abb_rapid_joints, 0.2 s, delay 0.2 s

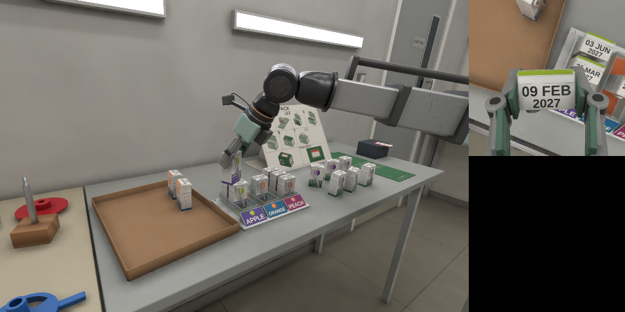R joints 42 98 97 97 -12 -70 24, 584 -537 182, 22 -47 -86, -90 -43 0, 46. Torso joints 641. Base. Camera 906 -25 386, -52 -80 -31, -84 53 3
MoveAbsJ [41.7,98.4,97.0,97.3,-12.3,-69.8,24.5], vmax, fine, tool0;
g_MoveTo 45.6;
Set_torso [641.0];
Set_base [0.0,0.0,0.0];

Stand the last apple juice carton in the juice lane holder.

MoveAbsJ [41.2,97.8,91.6,91.8,-22.9,-76.3,47.6], vmax, fine, tool0;
g_MoveTo 43.0;
